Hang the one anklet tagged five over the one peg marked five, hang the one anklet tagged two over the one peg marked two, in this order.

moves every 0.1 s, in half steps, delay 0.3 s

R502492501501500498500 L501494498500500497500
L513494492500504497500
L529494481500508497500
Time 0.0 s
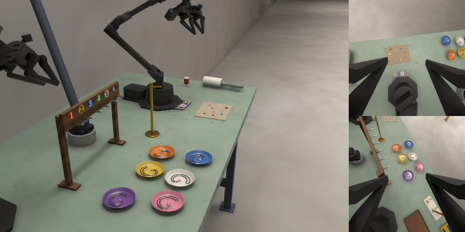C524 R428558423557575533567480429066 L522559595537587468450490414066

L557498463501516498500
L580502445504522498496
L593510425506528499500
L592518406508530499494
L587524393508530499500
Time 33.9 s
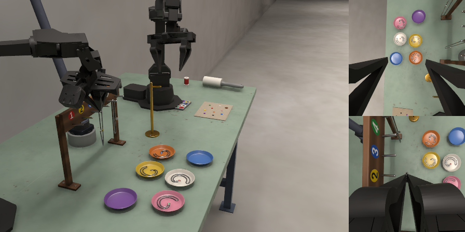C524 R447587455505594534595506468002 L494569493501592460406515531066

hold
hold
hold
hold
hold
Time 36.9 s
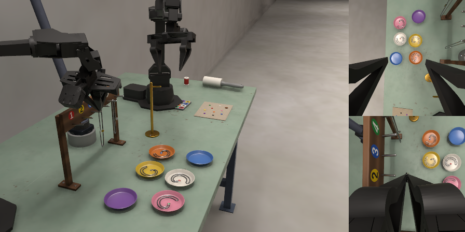C524 R446587455505594534595506468002 L494569493501592460406515531066

hold
hold
hold
hold
hold
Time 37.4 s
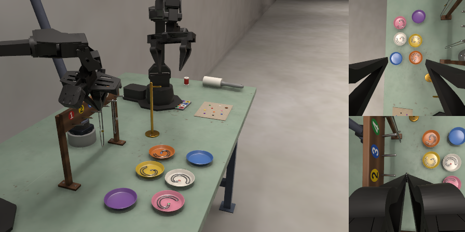C524 R446587455505594534595506468002 L494569493501592460406515531066

hold
hold
hold
hold
hold
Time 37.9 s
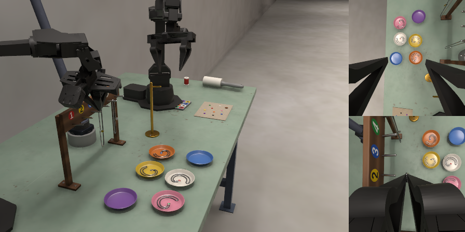C524 R446587455505594534595506468002 L494569493501592460406515531066

hold
hold
hold
hold
hold
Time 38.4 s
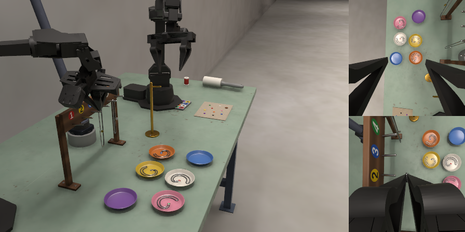C524 R446587455505594534595506468002 L494569493501592460406515531066

hold
hold
hold
hold
hold
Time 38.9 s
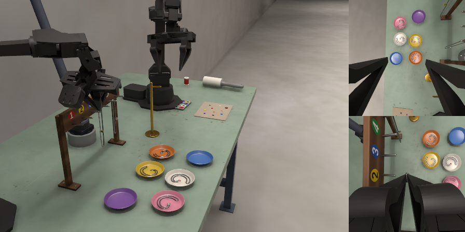C524 R446587455505594534595506468002 L494569493501592460406515531066

hold
hold
hold
hold
hold
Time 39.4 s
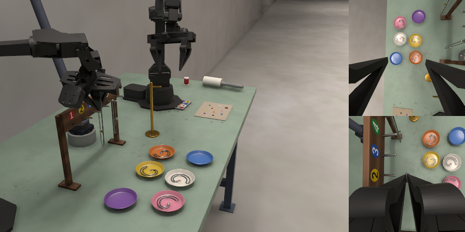C524 R446587455505594534595506468002 L494569493501592460406515531066

hold
hold
hold
hold
hold
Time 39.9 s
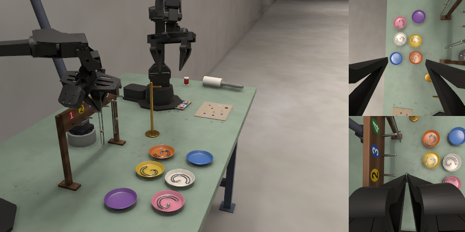C524 R446587455505594534595506468002 L494569493501592460406515531066

hold
hold
hold
hold
hold
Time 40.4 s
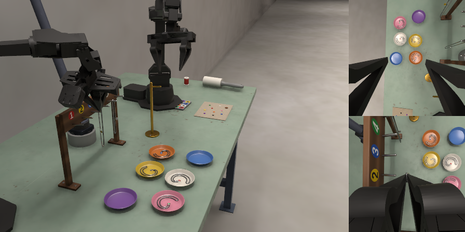C524 R446587455505594534595506468002 L494569493501592460406515531066

hold
hold
hold
hold
hold
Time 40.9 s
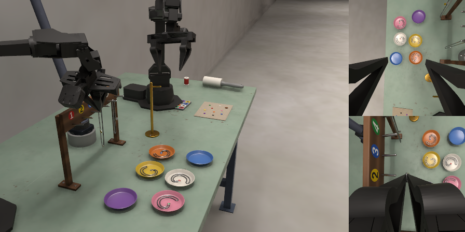C524 R446587455505594534595506468002 L494569493501592460406515531066

hold
hold
hold
hold
hold
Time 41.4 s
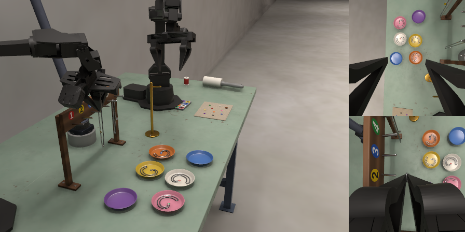C524 R446587455505594534595506468002 L494569493501592460406515531066

hold
hold
hold
hold
hold
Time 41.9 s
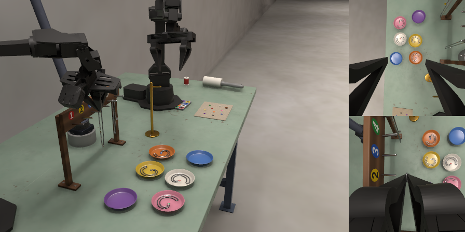C524 R446587455505594534595506468002 L494569493501592460406515531066

hold
hold
hold
hold
hold
